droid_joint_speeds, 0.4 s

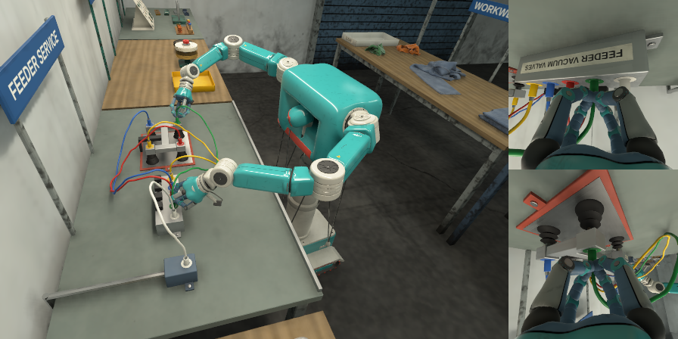R joints 80 78 -82 93 -51 35 98, 579 -281 108, 45 61 -66, -23 79 57, 0, tips 0 -4 118, 5 0 118, 0 9 122, -11 0 122. L joints 78 52 -73 74 -99 37 150, 697 209 83, 64 -38 -67, -9 83 -55, 0, tips 0 4 117, 5 0 117, 0 -10 121, -11 0 121. Torso joints 385. Base. Camera 778 909 782, -35 -69 -63, -91 40 7

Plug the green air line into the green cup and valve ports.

[0.05, 0.03, 0.01, 0.02, 0.00, 0.04, 0.04, 1.00, 0.000, 0.000, 0.000, 0.000, 0.000, 0.000, 0.000, 0.000, 0.000, 0.001, 0.000, -0.002, 0.03, 0.03, 0.01, 0.04, 0.00, 0.04, 0.02, 1.00, 0.000, 0.000, 0.000, 0.000, 0.000, 0.000, 0.000, 0.000, 0.000, 0.000, 0.000, 0.000, 0.000, 0.000, 0.000, 0.000]
